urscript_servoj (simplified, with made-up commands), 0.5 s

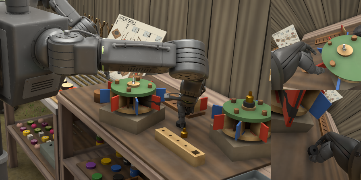R joints 91 44 -124 87 103 -20 -15, 567 -185 26, 0 0 -100, 67 74 0, 22, tips 12 15 105, 12 62 105, 5 38 52, -9 36 47, -18 35 43. L joints 107 33 -115 132 49 -75 128, 447 49 170, 7 -25 -97, -97 -24 0, 35, tips 13 -7 105, 13 -72 105, 6 -37 62, -8 -33 55, -18 -33 50. Torso joints 713. Base. Camera -557 -1137 705, 64 68 -36, 74 -68 3
right: servoj([1.5960, 0.7715, -2.1690, 1.5257, 1.7987, -0.3535, -0.2536])
right: rq_move(184)
right: set_thumb([0.012, 0.015, 0.105])
right: set_index([0.012, 0.062, 0.105])
right: set_middle([0.005, 0.038, 0.052])
right: set_ring([-0.009, 0.036, 0.047])
right: set_little([-0.018, 0.035, 0.043])
left: servoj([1.8704, 0.5769, -2.0065, 2.3064, 0.8546, -1.3063, 2.2420])
left: rq_move(145)
left: set_thumb([0.013, -0.007, 0.105])
left: set_index([0.013, -0.072, 0.105])
left: set_middle([0.006, -0.037, 0.062])
left: set_ring([-0.008, -0.033, 0.055])
left: set_little([-0.018, -0.033, 0.050])
set_torso([0.713])
set_base([0.000, 0.000, 0.0000])

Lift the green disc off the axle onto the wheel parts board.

right: servoj([1.8198, 0.8478, -2.1574, 1.6599, 1.8309, -0.5234, -0.1908])
right: rq_move(141)
right: set_thumb([0.013, 0.006, 0.105])
right: set_index([0.012, 0.072, 0.105])
right: set_middle([0.005, 0.037, 0.061])
right: set_ring([-0.009, 0.034, 0.051])
right: set_little([-0.017, 0.033, 0.048])
left: servoj([1.8709, 0.5772, -2.0064, 2.3073, 0.8549, -1.3066, 2.2422])
left: rq_move(144)
left: set_thumb([0.013, -0.006, 0.105])
left: set_little([-0.018, -0.033, 0.049])
set_base([0.000, 0.000, -0.0003])
